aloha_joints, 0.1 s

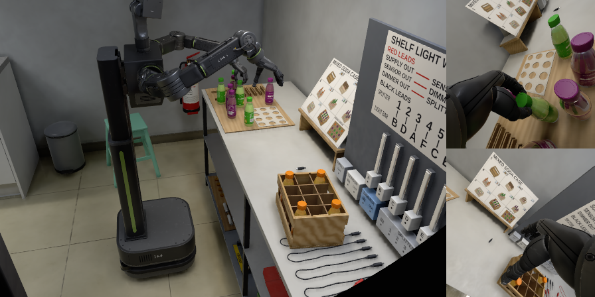R joints 154 72 -128 89 98 -78 14, 500 -443 1251, 0 0 -100, 100 -1 0, 81, tips 13 -10 103, 18 89 104, 3 90 105, -11 90 102, -24 88 86. L joints 86 59 -95 85 100 -46 -19, 591 287 966, 0 0 -100, -77 64 0, 24, tips 13 -19 105, 20 -56 106, 6 -56 106, -8 -34 51, -17 -33 46. Torso joints 745. Base. Camera 41 -1751 1806, 18 83 -52, 98 -22 -1
[1.497, 1.034, -1.657, 1.487, 1.745, -0.797, -0.336, 0.30, 0.013, -0.019, 0.105, 0.020, -0.056, 0.106, 0.006, -0.056, 0.106, -0.008, -0.034, 0.051, -0.017, -0.033, 0.046, 2.683, 1.252, -2.230, 1.554, 1.716, -1.363, 0.247, 1.00, 0.013, -0.010, 0.103, 0.018, 0.089, 0.104, 0.003, 0.090, 0.105, -0.011, 0.090, 0.102, -0.024, 0.088, 0.086, 0.745, 0.000, 0.000, 0.000]

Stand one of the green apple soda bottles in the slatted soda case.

[1.557, 1.046, -1.628, 1.508, 1.749, -0.875, -0.307, 0.12, 0.014, -0.030, 0.102, 0.019, -0.051, 0.105, 0.006, -0.050, 0.104, -0.008, -0.034, 0.049, -0.017, -0.033, 0.044, 2.685, 1.255, -2.229, 1.556, 1.715, -1.364, 0.247, 1.00, 0.013, -0.010, 0.103, 0.018, 0.089, 0.104, 0.003, 0.090, 0.105, -0.011, 0.090, 0.102, -0.024, 0.088, 0.086, 0.745, 0.000, 0.000, 0.000]
